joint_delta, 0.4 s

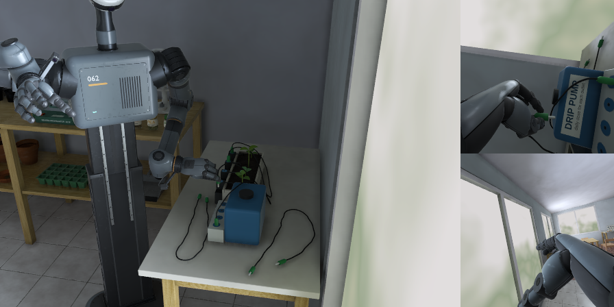R joints -52 100 76 139 -136 46 -56, 505 -207 636, 72 51 -47, 69 -58 44, 96, tips 17 -13 122, 29 106 123, 6 107 125, -18 107 121. L joints -46 26 -39 113 -88 -93 77, 214 318 196, -1 83 -55, -79 -34 -50, 0, tips 16 -35 123, 24 -57 124, 6 -45 64, -14 -42 56. Torso joints 848. Base. Camera 1576 -243 997, -82 37 -43, 41 91 1

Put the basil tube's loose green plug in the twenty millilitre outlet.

R500500500499499499500500 L534550490406529602509500t505483494i499517493m500500501r500500501 B500500500
